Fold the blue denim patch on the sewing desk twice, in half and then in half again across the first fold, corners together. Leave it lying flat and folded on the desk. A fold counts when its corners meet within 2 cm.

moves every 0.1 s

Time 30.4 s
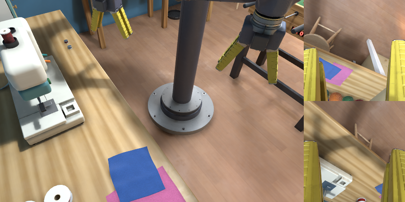C549 R460619442500600500592500461110e418559517 L564605368500600500592500461110e512567434

hold
hold
L501500499500502499500
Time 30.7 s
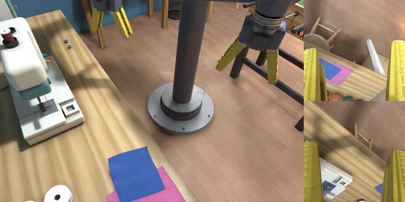C549 R460619442500600500592500461110e418559517 L564605368500600500592500461110e512567434

L503501498499504498500
L506501497499506497500
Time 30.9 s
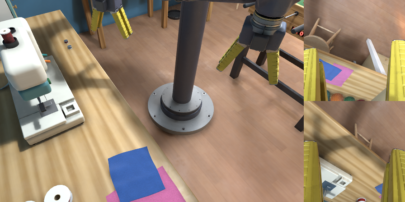C549 R460619442500600500592500461110e418559517 L565605368502600499590498457110e512567434

L508502496498508496500
L510502494498511494500
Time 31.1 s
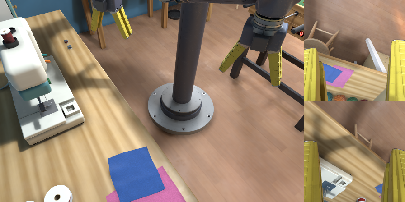C549 R460619442500600500592500461110e418559517 L567606367505600498587494451110e512569434

L512502493498514492500
L513502491498517491500
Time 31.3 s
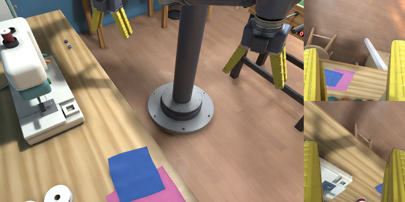C549 R460619442500600500592500461110e418559517 L569606365511599495580488441110e513571434

L515502490498519490500
L516501489498521489500
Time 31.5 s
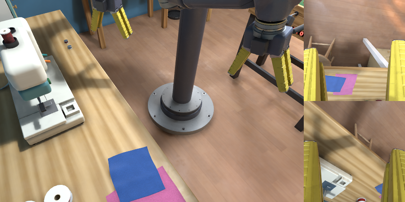C549 R460619442500600500592500461110e418559517 L573606362518598492569482430110e514574434

L517500487498523487500
L518500485499525484500e508525503
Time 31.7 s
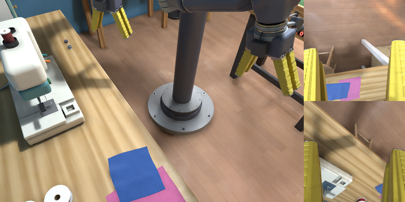C549 R460619442500600500592500461110e418559517 L577606359526596487553474419110e515577434

L518499483500527482500e509527504
L517497482501529481500e509526505
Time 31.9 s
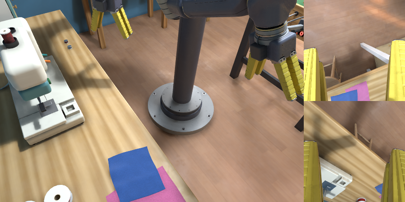C549 R460619442500600500592500461110e418559517 L580606357533593483537470412110e517583435

L515495480501531479500
L513494478502532477500
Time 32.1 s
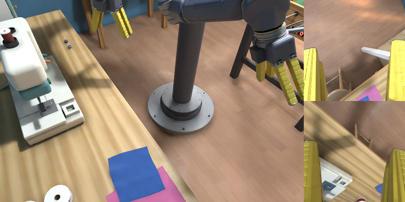C549 R460619442500600500592500461110e418559518 L583605352542587475511468406110e519588436

L511493476504533475500
L508491475505533473500
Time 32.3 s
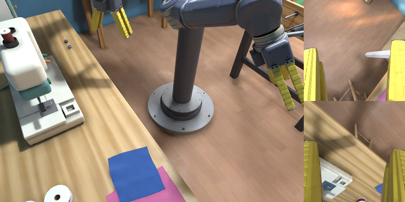C549 R460619442500600500592500461110e418559517 L586603346552577464474474407110e521594437

L503490474506534470500
L497489474507535468500
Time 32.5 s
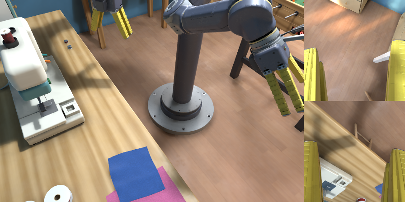C549 R460619442500600500592500461110e418559517 L586601340558567453446488416110e524600439

L492489474507534466500
L486490474508534464500
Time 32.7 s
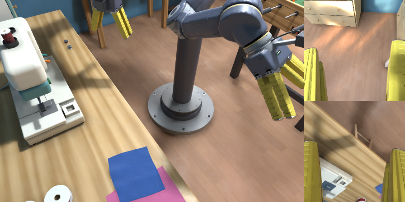C549 R460619442500600500592500461110e418559517 L584598334561554442427510433110e528606441

L479491476508533461500
L473491478508532459500
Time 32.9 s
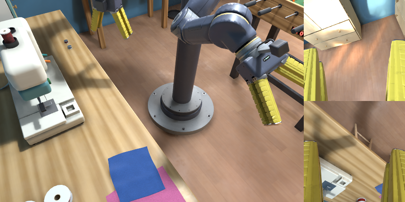C549 R460619442500600500592500461110e418559517 L579596329559540430420537454110e532613444

L467491480507531456500e524532516
L461490482506530453500e525530516
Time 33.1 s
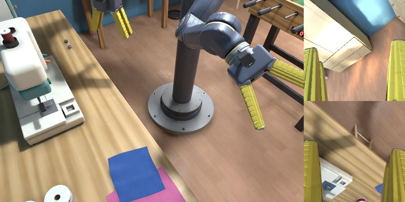C549 R460619442500600500592500461110e418559517 L573595326555530422425559469110e537619447

L454489485504528450500e527529515
L449486488501526445500e530527512
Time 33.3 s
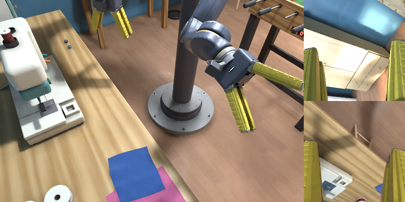C549 R460619442500600500592500461110e418559517 L561592322543510410456589488110e542625450

L446482493498523442500e532524509
L443478497493519441500e533519504
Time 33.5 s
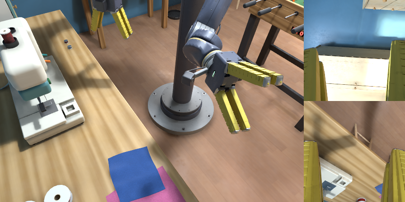C549 R460619442500600500592500461110e418559517 L549587321528492404497599490110e548630452

L441474501488515441500e533514497
L439473504484512440500e533509491
